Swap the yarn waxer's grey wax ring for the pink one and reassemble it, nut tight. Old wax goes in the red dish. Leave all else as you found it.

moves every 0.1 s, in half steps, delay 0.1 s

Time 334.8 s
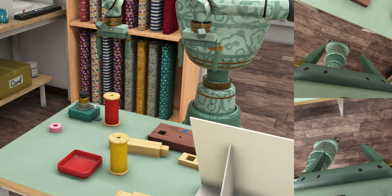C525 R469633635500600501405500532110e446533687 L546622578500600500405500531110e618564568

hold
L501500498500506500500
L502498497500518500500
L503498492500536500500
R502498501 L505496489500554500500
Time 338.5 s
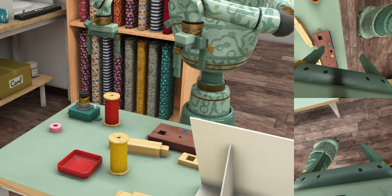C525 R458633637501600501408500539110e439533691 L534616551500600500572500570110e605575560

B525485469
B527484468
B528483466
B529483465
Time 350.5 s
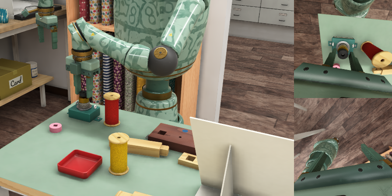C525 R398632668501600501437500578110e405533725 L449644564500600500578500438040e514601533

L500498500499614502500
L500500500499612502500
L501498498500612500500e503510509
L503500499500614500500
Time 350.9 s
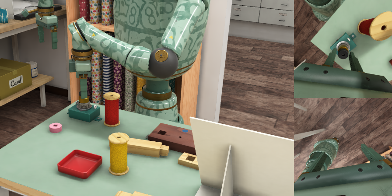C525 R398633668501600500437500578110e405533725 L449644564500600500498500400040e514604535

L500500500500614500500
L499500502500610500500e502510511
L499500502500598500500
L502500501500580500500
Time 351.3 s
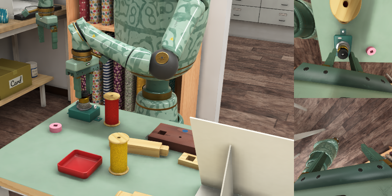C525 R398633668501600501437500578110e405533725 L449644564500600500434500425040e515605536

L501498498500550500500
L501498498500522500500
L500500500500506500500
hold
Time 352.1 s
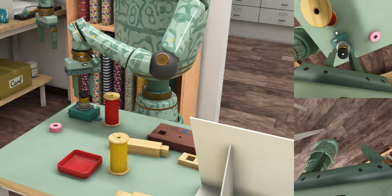C525 R398633668501600501437500578110e405533725 L449644564500600500409500457030e515606537

hold
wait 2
L502500501500472500500e502502501
L502500501500442500500
L502500501500414500500
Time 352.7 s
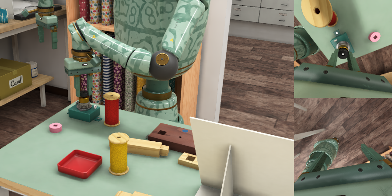C525 R398633668501600501437500578110e405533725 L449644564500600500413500451029e515606537

L502500501500396500500e500492490
L502500501500388500500
L502500501500386500500e498492492
L502500501500386500500
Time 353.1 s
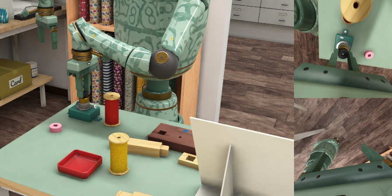C525 R398633668501600501437500578110e405533725 L449644564500600500474500404029e514604535

L502500501500386500500e498492492
L502500501500386500500
L502500501500386500500
L502500501500386500500e500492493
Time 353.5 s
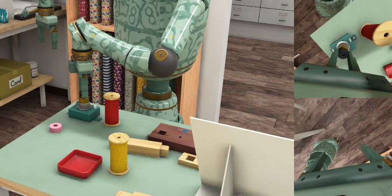C525 R398633668501600501437500578110e405533725 L449644564500600500544500410029e514602533

L502500501500386500500
L502500501500384500500
L502500501500386500500e497492493
L502500501500386500500
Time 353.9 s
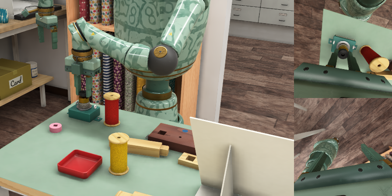C525 R398633668501600501437500578110e405533725 L449644564500600500596500471029e513600531

L502500501500386500500
L502500501500386500500e499492494
L502500501500386500500
L502500501500386500500
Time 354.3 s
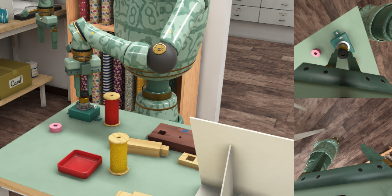C525 R398633668501600501437500578110e405533725 L449644564500600500581500559029e513597529

L502500501500386500500e499492494
L502500501500386500500
L502500501500386500500
L502500501500386500500e499492494
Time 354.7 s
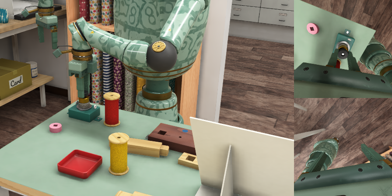C525 R398633668501600501437500578110e405533725 L449644564500600500522500598029e512596528

L502500501500386500500
L502500501500384500500
L502500501500384500500e499492494
L503500499500386500500
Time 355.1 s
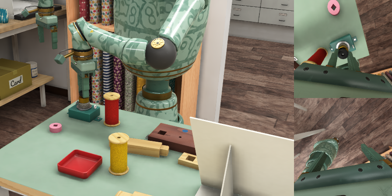C525 R398633668501600501437500578110e405533725 L449644564500600500443500582029e512593527

L503500499500390500500
L503500499500406500500
L503500499500428500511e499498497
L503500499500458500500
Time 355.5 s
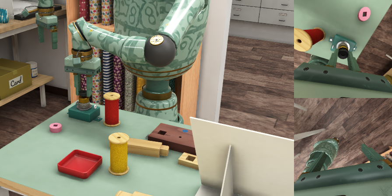C525 R398633668501600501437500578110e405533725 L449644564500600500402500520029e511591526

L502498501500486500500
L500498500500522500500
L500500500500554500500
L500500500500584500500
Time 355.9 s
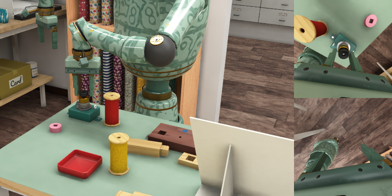C525 R398633668501600501437500578110e405533725 L449644564500600500400500508040e511591526

L500498500500604500500e504512508
L500498500500612500500
L500500500500612500500
L500500500500612500500
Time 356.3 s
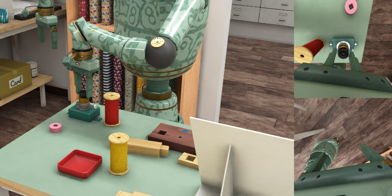C525 R398632668501600501437500578110e405533725 L449644564500600500428500569040e512593527

L500500500500614500500e503512507
L500498500500614500500
L502500501500614500500
L500498500500614500500e504512508
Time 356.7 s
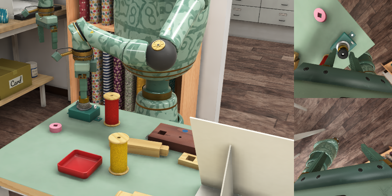C525 R398633668501600500437500578110e405533725 L449644564500600500501500600040e512595528

L500500500500612500500
L502500501500612500500
L500498500500612500500e503510507
L500498500500614500500
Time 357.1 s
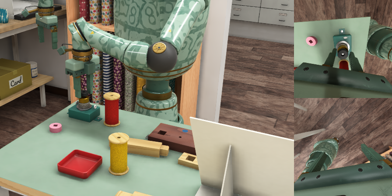C525 R398633668501600501437500578110e405533725 L449644564500600500573500568040e513597529

L500500500500614500500
L500500500500614500500e504512508
L500500500500612500500
L502500501500612500500
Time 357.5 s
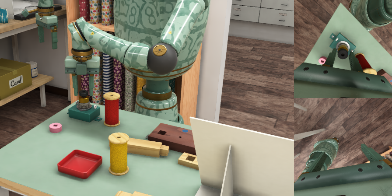C525 R398633668501600501437500578110e405533725 L449644564500600500600500493040e513599531

L502500501500614500500e504512508
L500500500500614500500
L500498500502612501500
L500498500502612501500e505512511
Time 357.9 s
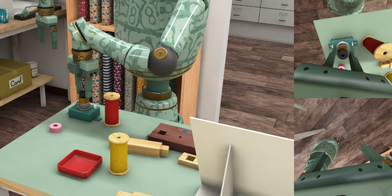C525 R398633668501600500437500578110e405533725 L449644564501600500563500423040e513601533

L502500501499614502500
L500500500499614502500
L500500500500612500500e502512511
L501498498500612500500
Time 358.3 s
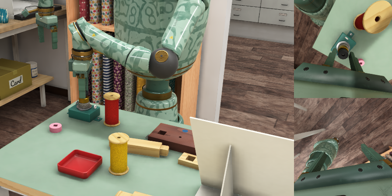C525 R398633668501600501437500578110e405533725 L449644564500600500487500401040e514603534

L500498500500610500500
L502500501500598500500e502510511
L500500500500580500500
L500500500500550500500
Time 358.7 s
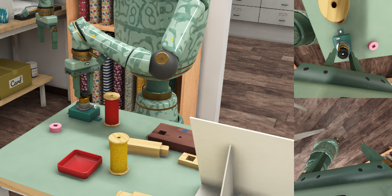C525 R398633668501600501437500578110e405533725 L449644564500600500422500438040e515606537

L500500500500524500500
hold
hold
hold
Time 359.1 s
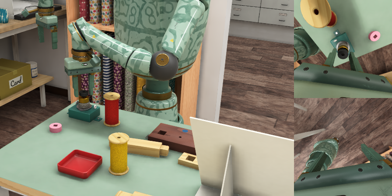C525 R398633668501600501437500578110e405533725 L449644564500600500409500458040e515606537

L503498499500500500460
hold
hold
hold
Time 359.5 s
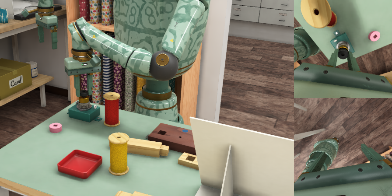C525 R398633668501600501437500578110e405533725 L449644564500600500409500458029e515606537

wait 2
L502500501500472500500
L502500501500440500500e499498497
L502500501500414500500
L502500501500398500500
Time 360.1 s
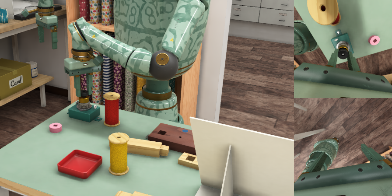C525 R398633668501600501437500578110e405533725 L449644564500600500419500441029e515606537

L502500501500388500500e498490489
L502500501500386500500
L502500501500386500500e498492492
L502500501500386500500
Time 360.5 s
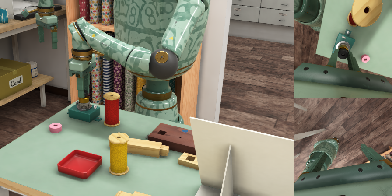C525 R398633668501600501437500578110e405533725 L449644564500600500483500401029e514604534

L502500501500384500500e498490492
L502500501500386500500
L502500501500386500500e497490493
L502500501500386500500
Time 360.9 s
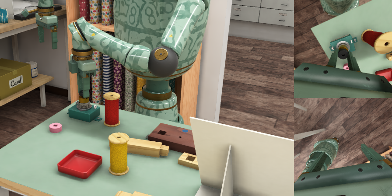C525 R398633668501600501437500578110e405533725 L449644564500600500569500427029e514601532

L502500501500386500500e497492493
L502500501501386498500
L503500499500386500500
L503500499500386500500e499492494
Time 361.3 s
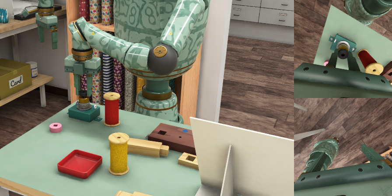C525 R398633668501600501437500578110e405533725 L449644564500600500600500501029e513598530

L503500499501386498500
L503500499500384500500
L503500499500384500500e497492493
L503500499501386498500
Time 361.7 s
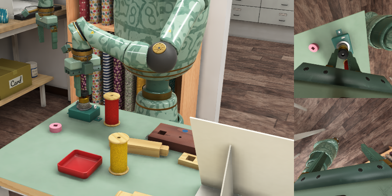C525 R398633668501600501437500578110e405533725 L449644564500600500575501567029e513597529

L503500499500386500500
L503500499500386500500e499490494
L504500501501386498500
L504500501500386500500
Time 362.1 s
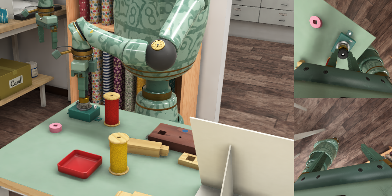C525 R398633668501600501437500578110e405533725 L449644564500600500502500600029e512595528

L504500501500386500500e499492494
L504500501501386498500
L503500502500386500500
L503500502500388500500e499492494
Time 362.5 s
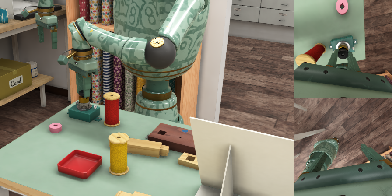C525 R398633668501600501437500578110e405533725 L449644564500600500421500562029e511592526

L503500502501406498500
L504500501500428500511
L504500501500458500500
hold
